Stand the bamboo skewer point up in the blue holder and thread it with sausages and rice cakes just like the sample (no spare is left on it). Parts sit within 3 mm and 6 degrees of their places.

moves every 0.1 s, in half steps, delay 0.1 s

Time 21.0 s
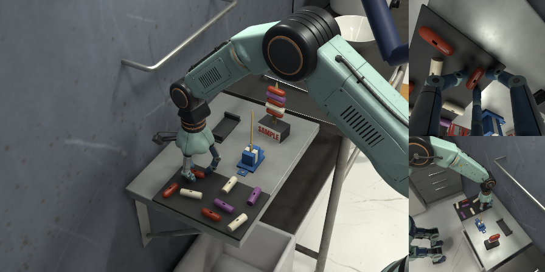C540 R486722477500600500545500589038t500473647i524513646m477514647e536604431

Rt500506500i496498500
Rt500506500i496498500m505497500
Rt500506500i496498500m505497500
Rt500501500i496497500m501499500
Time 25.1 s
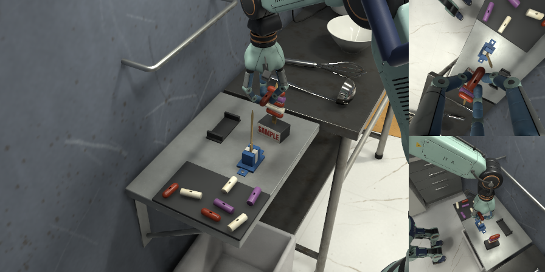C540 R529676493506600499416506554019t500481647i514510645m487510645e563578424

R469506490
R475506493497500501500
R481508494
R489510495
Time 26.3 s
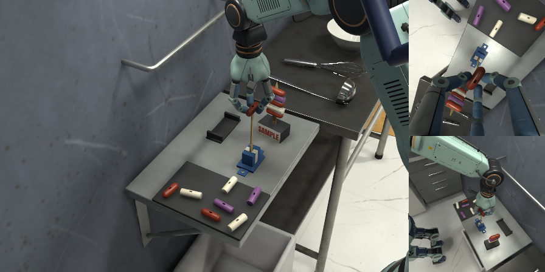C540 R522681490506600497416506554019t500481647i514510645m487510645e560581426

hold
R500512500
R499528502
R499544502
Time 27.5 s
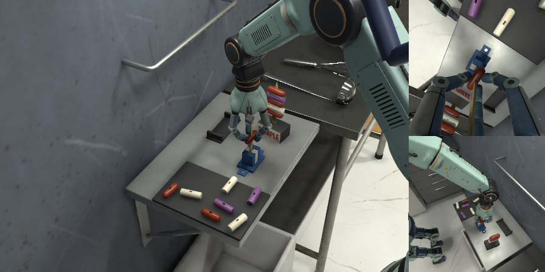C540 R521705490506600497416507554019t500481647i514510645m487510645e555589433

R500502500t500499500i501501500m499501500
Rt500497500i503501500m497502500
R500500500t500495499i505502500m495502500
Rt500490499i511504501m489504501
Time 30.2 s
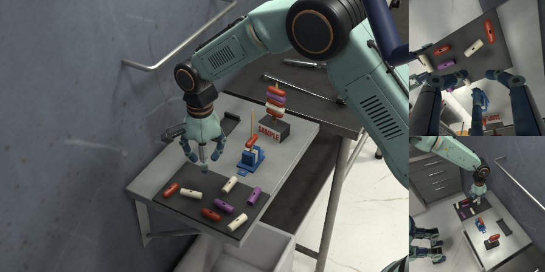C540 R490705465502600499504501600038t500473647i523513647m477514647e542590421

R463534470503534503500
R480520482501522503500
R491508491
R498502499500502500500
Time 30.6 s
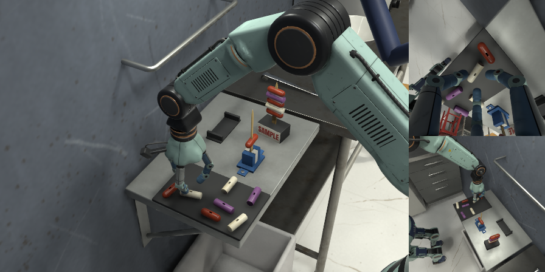C540 R481713458500600500531500595038t500473647i523513647m477514647e536594420

hold
hold
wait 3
R507514503
R515528507
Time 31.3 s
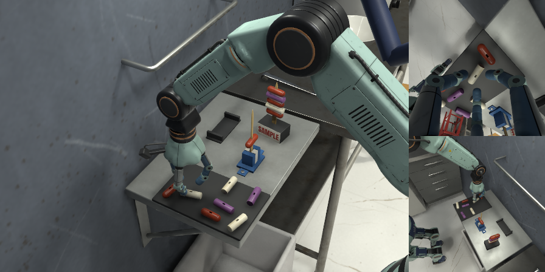C540 R481713458500600500532500595038t500473647i523513647m477514647e536594420

R513532506
R505530502
R500526500
R500518500
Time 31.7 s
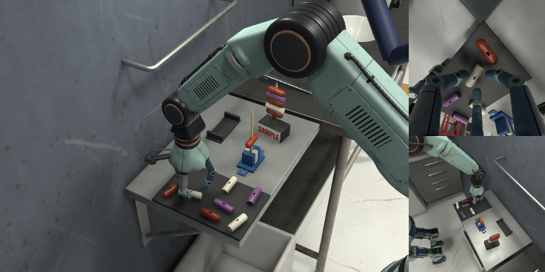C540 R483720459500600500532500595038t500473647i523513647m477514647e534598422

R500508500
hold
hold
Rt500506500i496498500m504497500
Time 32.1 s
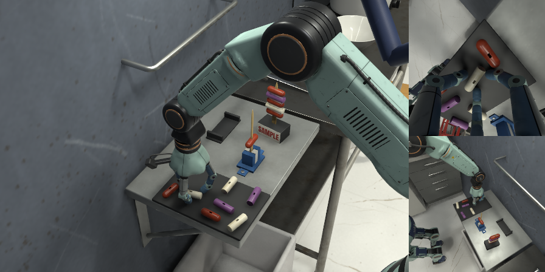C540 R483722459500600500532500595038t500473647i523513647m477514647e534598423

hold
Rt500506500i496497500m505497500
Rt500506500i495497500m505497500
Rt500506500m505497500
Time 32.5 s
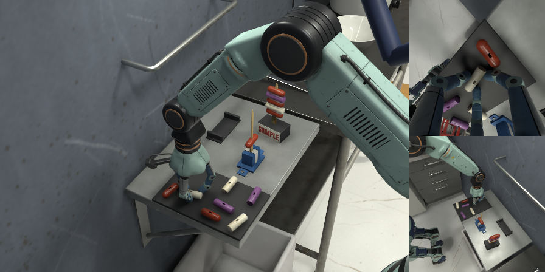C540 R483722459500600500532500595028t500479647i520511647m481511647e534598423

Rt500501500i495497500m501499500
Rt500500499i495496500
Ri494496499
Rt500506498i497498498m505497498
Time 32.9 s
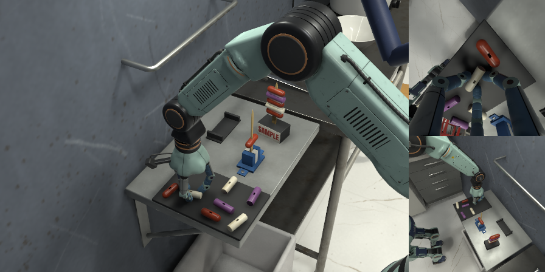C540 R483722459500600500532500595023t500479647i515509647m482511647e534598423

Rt500511496i495497496m509494496
Ri496497497
Rt500508497i496495497m505495497
Ri496494497
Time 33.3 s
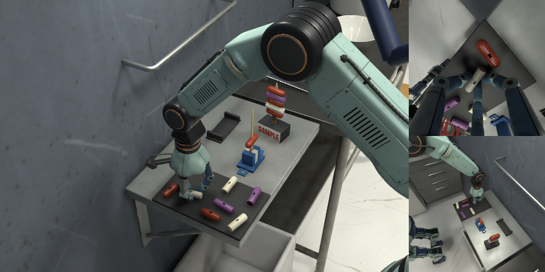C540 R483722459500600500532500595017t500482647i512510646m488509645e534598423

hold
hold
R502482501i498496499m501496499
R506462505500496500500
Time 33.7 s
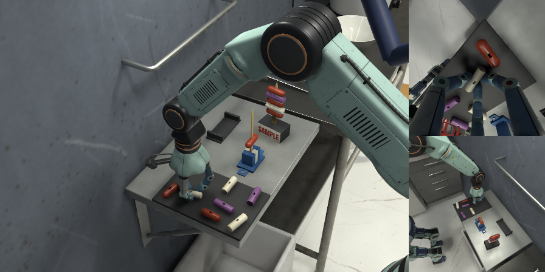C540 R483720459500600500532500595015t500482647i511509645m489509645e535597422

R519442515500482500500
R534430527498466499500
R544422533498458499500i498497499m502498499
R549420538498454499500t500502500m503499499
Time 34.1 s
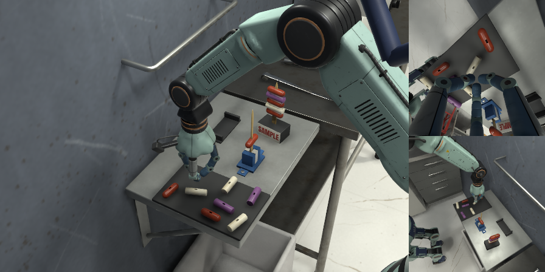C540 R490705464500600500510500599007t500488644i509505644m489505644e543589421

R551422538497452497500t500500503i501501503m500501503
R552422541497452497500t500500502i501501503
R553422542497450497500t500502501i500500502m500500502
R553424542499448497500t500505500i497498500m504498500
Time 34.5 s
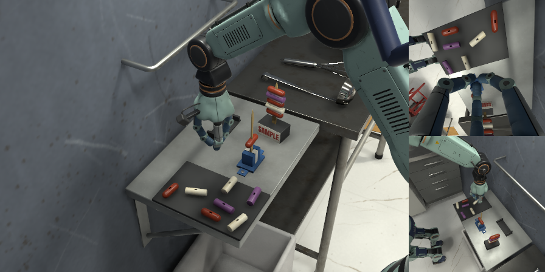C540 R502688473502600498473502596007t500489646i510506647m489506647e552581419

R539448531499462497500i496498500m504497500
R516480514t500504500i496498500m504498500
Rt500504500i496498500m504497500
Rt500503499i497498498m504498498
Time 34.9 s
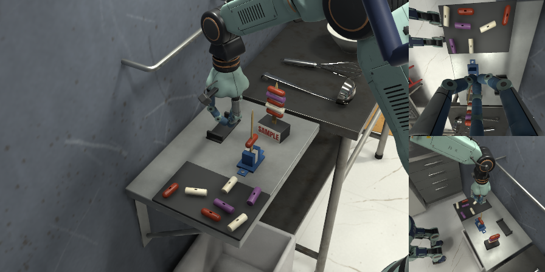C540 R507681477503600499457503590001t500493647i507505647m492505647e556579419

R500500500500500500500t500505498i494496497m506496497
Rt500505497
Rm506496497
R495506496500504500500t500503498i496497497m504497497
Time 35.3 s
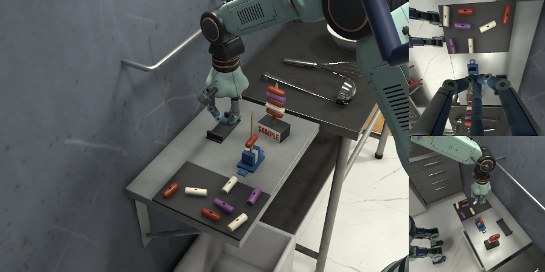C540 R507681477503600499457503590000t500493647i507504647m493504647e556579419

R485520489500510500500t500494500i504502499m496502499
R472536480502520501500t500486500i513507500m487507500
R458552472502530501500t500482500i516509500m484509500
R450562464502536501500t500485499
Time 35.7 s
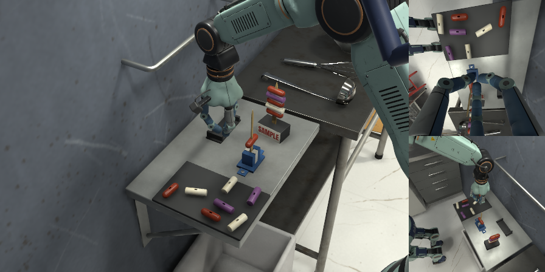C540 R501688473503600499471502596021t500481647i516509647m484509647e552582420

R448568461501538503500t500492500m492505500
R447566463501538503500t500497500
R447566463501538503500
R452562465503536503500
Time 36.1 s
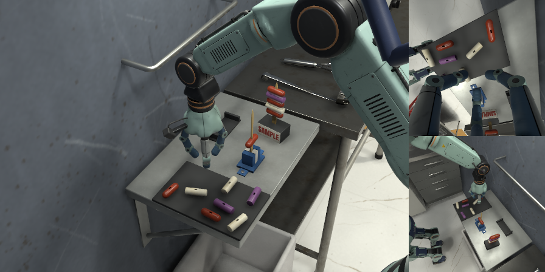C540 R491701466502600499496501600038t500473647i523513647m477514647e545587421

R460550471503530503500
R471538478501522503500
R480524486500514500500
R488512492500508500500
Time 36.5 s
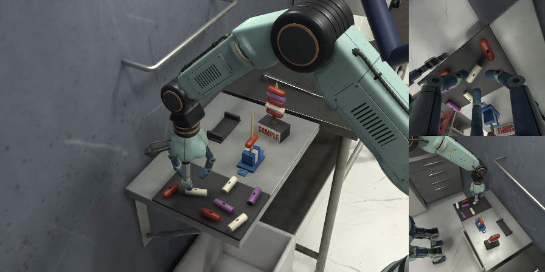C540 R482712460501600500518500598038t500473647i523513647m476514647e537594421

R497506497
hold
hold
hold
R500500500
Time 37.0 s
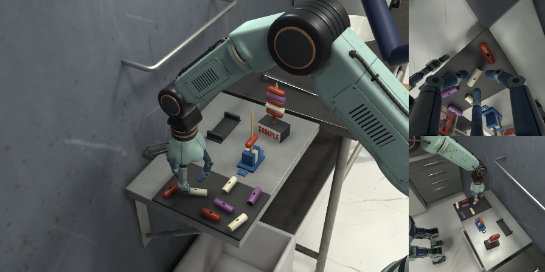C540 R482713460500600500519500598038t500473647i523513647m476514647e536594421

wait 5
R499500502
hold
hold
R512512503
R523526506501500503500
